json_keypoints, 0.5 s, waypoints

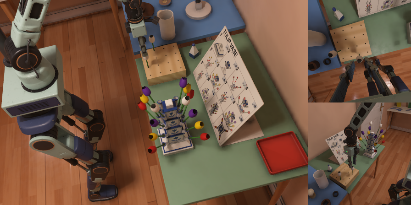R 457 145 136, 2 1 -100, 0 -100 -1, 38. Base. Camera 437 -905 1212, 1 57 -82, 97 -20 -13
{"arm": {"points": [455.2, 144.0, 256.1, 457.4, 173.9, 136.3, 457.5, 116.1, 135.9]}, "base": [0.0, 0.0, 0.000]}

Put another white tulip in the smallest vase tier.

{"arm": {"points": [458.7, 144.1, 212.9, 459.4, 174.2, 93.2, 459.5, 116.4, 92.6]}}
